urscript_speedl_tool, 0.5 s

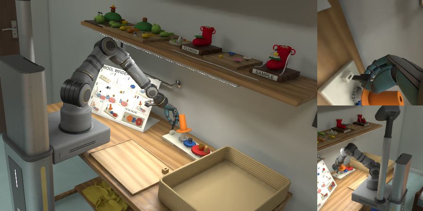R 153 717 1407, 33 86 -38, 76 0 65, 13, tips 12 27 104, 21 52 104, 5 52 105. Base. Camera 811, 4 41 91, 99 -10 0

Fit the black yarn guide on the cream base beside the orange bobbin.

speedl(in_tool([0.009, -0.002, 0.017, -0.06, 0.05, 0.09]), a=5)
rq_move(255)
set_thumb([0.000, 0.000, 0.000])
set_index([0.000, 0.000, 0.000])
set_middle([0.000, 0.000, 0.000])
set_base([0.000, 0.000, 0.000])
